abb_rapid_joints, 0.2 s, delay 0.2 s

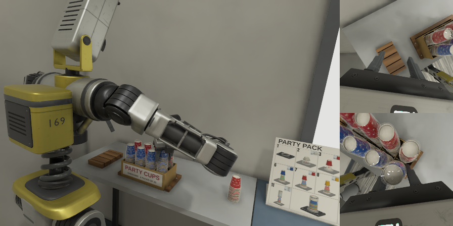R joints 40 56 -57 127 -121 74 12, 378 -149 143, 25 31 -92, 77 -64 -1, 48. L joints 78 71 -88 125 -107 62 22, 416 227 198, 34 -23 -91, -57 -82 0, 63. Torso joints 468. Base. Camera -374 -617 555, 84 50 -22, 52 -85 7
T_ROB_R: MoveAbsJ [40.5,55.9,-57.4,127.3,-121.4,73.5,12.1], vmax, fine, tool0;
T_ROB_R: g_MoveTo 48.2;
T_ROB_L: MoveAbsJ [78.1,71.1,-88.0,125.0,-107.4,62.0,22.1], vmax, fine, tool0;
T_ROB_L: g_MoveTo 63.0;
Set_torso [467.6];
Set_base [0.0,0.0,0.0];

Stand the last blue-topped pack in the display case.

T_ROB_R: MoveAbsJ [36.9,55.2,-59.3,124.6,-125.6,69.4,10.9], vmax, fine, tool0;
T_ROB_R: g_MoveTo 44.4;
Set_base [-0.2,0.0,0.0];
